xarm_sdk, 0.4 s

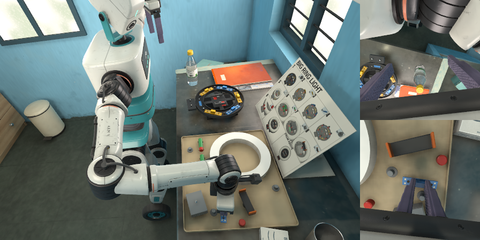R 377 -527 28, 0 0 -100, -20 -98 0, 21. L 184 223 342, 0 0 -100, -35 94 0, 128. Base. Camera 294 -822 789, -4 70 -71, 99 -6 -11
right.set_servo_cartesian([376.8, -527.3, 27.8, 179.9, -0.1, -11.3])
right.set_gripper_position(138)
left.set_servo_cartesian([184.0, 222.6, 341.9, 180.0, 0.1, -159.2])
left.set_gripper_position(850)
base.move(0.0, 0.0, 0.0)

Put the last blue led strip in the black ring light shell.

right.set_servo_cartesian([376.1, -476.3, 72.7, 180.0, 0.1, -9.9])
right.set_gripper_position(0)
left.set_servo_cartesian([183.9, 222.7, 341.9, 180.0, 0.1, -159.2])
base.move(0.0, 0.2, 0.0)
